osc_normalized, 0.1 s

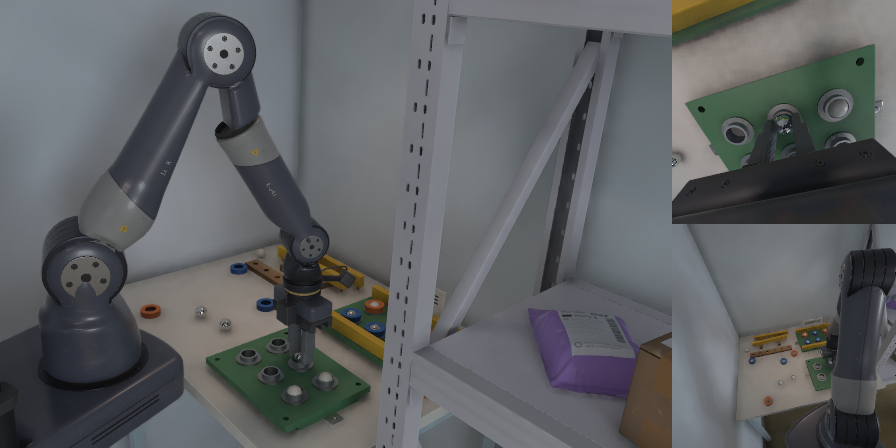R 337 -206 845, 0 0 -100, -31 -95 0, 23. Base. Camera -501 -753 1481, 81 47 -36, 52 -85 5

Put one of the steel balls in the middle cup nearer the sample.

[-0.005, -0.001, -0.005, 0.000, 0.000, 0.000, 0.32, 0.000, 0.000, 0.000]
